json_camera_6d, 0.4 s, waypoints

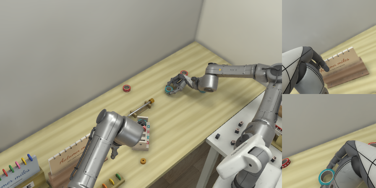R 153 -30 1839, -79 52 33, -18 -71 68, 22, tips 14 22 134, 17 74 135, 7 47 73, -11 44 65. L -133 202 1252, -7 69 72, 82 44 -35, 43, tips 12 -10 134, 16 -92 135, 6 -47 80, -11 -44 72. Base. Camera 1321, 7 -69 -72
{"right": {"position": [0.153, -0.030, 1.839], "rotation": [-0.583, -0.482, -0.653, -0.181, -0.707, 0.684], "gripper": 0.022, "thumb": [0.014, 0.022, 0.134], "index": [0.017, 0.074, 0.135], "middle": [0.007, 0.047, 0.073], "ring": [-0.011, 0.044, 0.065]}, "left": {"position": [-0.133, 0.202, 1.252], "rotation": [0.562, -0.567, 0.601, 0.824, 0.444, -0.352], "gripper": 0.043, "thumb": [0.012, -0.010, 0.134], "index": [0.016, -0.092, 0.135], "middle": [0.006, -0.047, 0.080], "ring": [-0.011, -0.044, 0.072]}, "base": [0.000, 0.000, 0.000]}

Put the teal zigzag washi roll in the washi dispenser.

{"right": {"position": [0.121, -0.019, 1.742], "rotation": [-0.667, -0.097, -0.738, -0.422, -0.768, 0.482], "gripper": 0.007, "thumb": [0.015, 0.039, 0.130], "index": [0.019, 0.058, 0.131], "middle": [0.007, 0.048, 0.068], "ring": [-0.011, 0.045, 0.061]}, "left": {"position": [-0.133, 0.202, 1.252], "rotation": [0.562, -0.569, 0.600, 0.824, 0.444, -0.351], "gripper": 0.043, "thumb": [0.012, -0.011, 0.134], "index": [0.016, -0.092, 0.135], "middle": [0.006, -0.047, 0.080], "ring": [-0.011, -0.044, 0.072]}, "base": [0.000, 0.000, 0.000]}
